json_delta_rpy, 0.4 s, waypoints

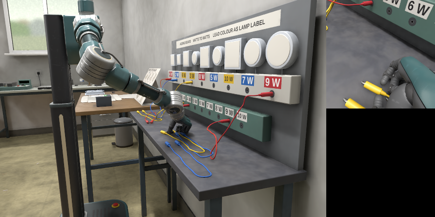R 409 -254 780, -22 40 -89, 86 51 2, 11, tips 18 28 106, 18 64 108, 7 43 73, -10 40 62, -22 40 58. Base. Camera 125 -1269 1085, 22 96 -18, 97 -23 -3

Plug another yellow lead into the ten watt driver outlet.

{"arm": {"position": {"x": -2.9, "y": -0.2, "z": 1.9}, "rotation": {"roll": 0.7, "pitch": 1.2, "yaw": 0.1}, "thumb": {"thumb_x": 0.2, "thumb_y": 0.5, "thumb_z": -0.1}, "index": {"index_x": -0.7, "index_y": 0.0, "index_z": -0.8}, "middle": {"middle_x": 0.0, "middle_y": -0.3, "middle_z": 1.7}, "ring": {"ring_x": 0.1, "ring_y": 0.8, "ring_z": 10.3}, "little": {"little_x": 0.7, "little_y": -0.2, "little_z": 1.3}}, "base": {"forward": -0.2, "left": 0.1, "turn_left": 0.1}}
